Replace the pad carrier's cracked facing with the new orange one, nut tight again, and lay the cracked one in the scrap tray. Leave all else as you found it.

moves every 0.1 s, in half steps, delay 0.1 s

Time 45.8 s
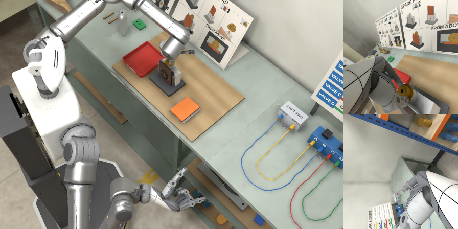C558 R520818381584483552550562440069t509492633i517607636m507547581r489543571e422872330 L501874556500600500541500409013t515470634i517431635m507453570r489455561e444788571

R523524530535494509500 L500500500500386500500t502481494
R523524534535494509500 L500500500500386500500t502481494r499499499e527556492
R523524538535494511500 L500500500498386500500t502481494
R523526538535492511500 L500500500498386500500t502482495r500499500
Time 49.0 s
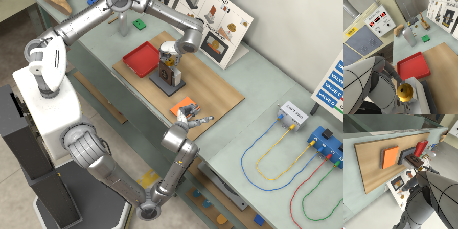C558 R532863481585521548447533578069t509492633i517607636m507547581r489543572e478909399 L501873556500600499573500431032t513482634i516416636m506453580r489457571e448790568

R459522577509492537500 L498496502502612498500e469446505
R453526572505494537500 L496496500502612498500e462458525
R447526569503496536500 L496496500502612500500
R444528567501496538500 L496496500500610500500t500499500i500501500
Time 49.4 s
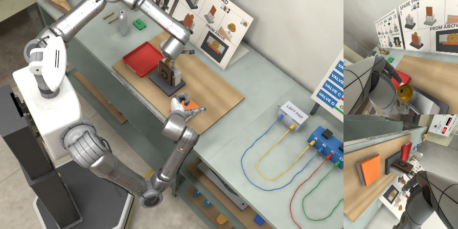C558 R523870497575541553438514577069t509492633i517607636m507547581r489543572e478912413 L502873556499600500499500400032t513482634i516416636m506453580r489457571e439781573

R446528563499496538500e488510565 L496498500500610500500t501496500i500505500
R446528559499496536500 L496498500498612498500t500497500i500504500
R455522550499498530500 L496498500498612498500t500501500i500501500
R466514537498498520500e498500524 L496498500498610498500t500498500i499503500e423514575
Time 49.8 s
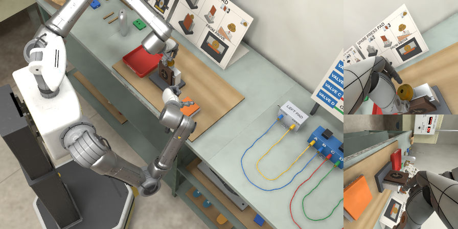C558 R512877510561558554435497576069t509492633i517607636m507547581r489543572e474914425 L502873556499600500426500432028t514480634i517419636m506453580r489457571e425779587

R482508518499498512500e506496505 L496500500498606498500t501496500i500506500
R493502505 L496500500498600498500
L498500500498572498500t501496500i500506500
L502498502498532498500t501496500i500506500
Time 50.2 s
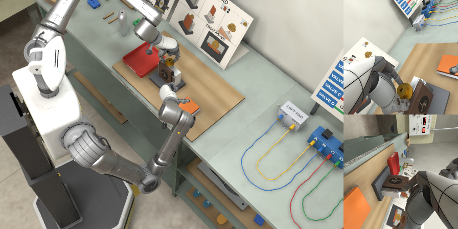C558 R509878513557562554435494576069t509492633i517607636m507547581r489543572e475913426 L501874556499600501400499494021t514476634i517425636m506453580r489457571e412784599

L500498500498508498500t501496500i500506500
Lt501496500i500506500
L498498498498500500500t501496500i500502499
Lt500499500
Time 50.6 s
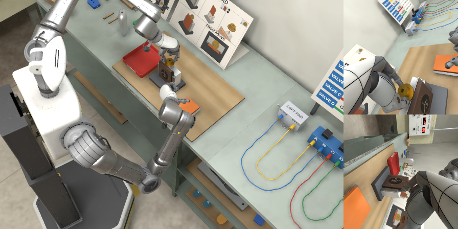C558 R510878513557562554435494576069t509492633i517607636m507547581r489543572e475913426 L501874556500600500400500498015t515472634i516429636m506453580r489457571e411785600

Lt500493498i501511497r500500499
R498498496 Lt501486496i502518495m500500497r500500497
Lt501481495i503523493
L496498498t502481495m500500496r500500497
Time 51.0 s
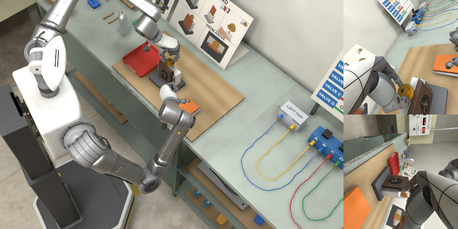C558 R510878513557562554435494576069t509492633i517607636m507547581r489543572e475913426 L502874556500600500400500498013t515471634i516431635m507453577r489457569e411785600

Lt501480494m500500497r500500497
Lt501481494m500500497r500500497
L496498498500492500500t501481495m500500497r500500497
L496500498500460502500t501481495m500500497r500499497
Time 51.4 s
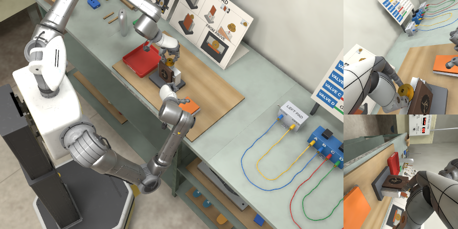C558 R510878513557562554435494576069t509492633i517607636m507547581r489543572e475913426 L502874556500600500400500496013t515471634i516431636m507453573r489457565e412785600

L496500498500426502500t501481495m500500497r500499497
R498498498 L496500496502404500500t501481495m500500497r500499497e568466436
L498500496502394500500t501481495m500500497r500499498
L498500496502388502500t501481495m500499498r500499499
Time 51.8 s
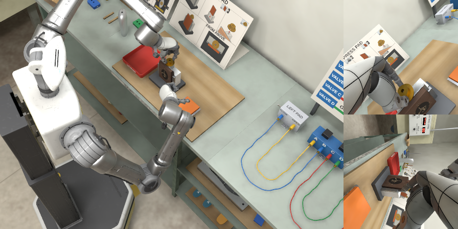C558 R509878513557562554435494576069t509492633i517607636m507547581r489543572e475913426 L501874556500600499422500437013t515471634i516431636m507453570r489455561e423779589

L498500496502386502500t501481494m500499498r500498499e586504421
L498500496502388502500t501481494m500499499
L498500496502388502500t501480494
L498500496502388502500t501480494
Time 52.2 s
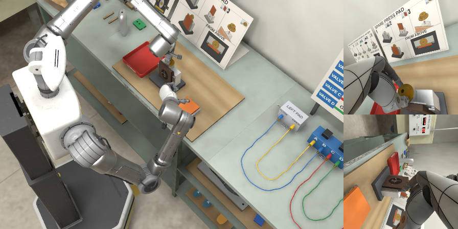C558 R509878513557562554435494576069t509492633i517607636m507547581r489543572e475913426 L501873556500600500493500400013t515471634i516432636m507452568r489453560e438781575

L500500498502388500500t501480494
L500500498500388500500t501481494e547550468
L500500498500388500500t501481494
L502500498500390500500t501481494
